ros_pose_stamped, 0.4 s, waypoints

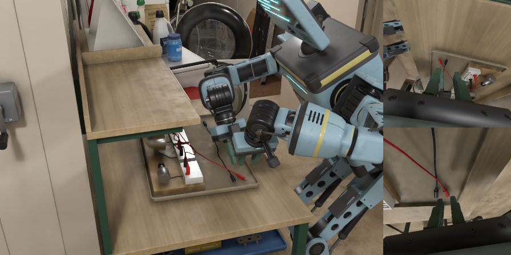R 439 175 63, -16 45 -88, -95 -32 1, 16. L 456 330 156, 0 -50 -86, 100 0 0, 28. Base. Camera 803 1339 814, -16 -87 -46, -98 20 -2
right_pose: {position: {x: 0.4395, y: 0.1754, z: 0.0631}, orientation: {x: -0.787, y: 0.565, z: 0.203, w: 0.141}}
right_gripper: {position: 0.0158}
left_pose: {position: {x: 0.4563, y: 0.3298, z: 0.1557}, orientation: {x: 0.682, y: 0.683, z: -0.184, w: 0.184}}
left_gripper: {position: 0.0278}
base: {forward: 0.0000, left: 0.0000, turn_left: 0.000}

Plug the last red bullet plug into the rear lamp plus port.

right_pose: {position: {x: 0.4333, y: 0.1962, z: 0.0214}, orientation: {x: -0.813, y: 0.528, z: 0.210, w: 0.131}}
left_pose: {position: {x: 0.4564, y: 0.3298, z: 0.1556}, orientation: {x: 0.682, y: 0.683, z: -0.184, w: 0.184}}
base: {forward: -0.0002, left: -0.0001, turn_left: 0.000}
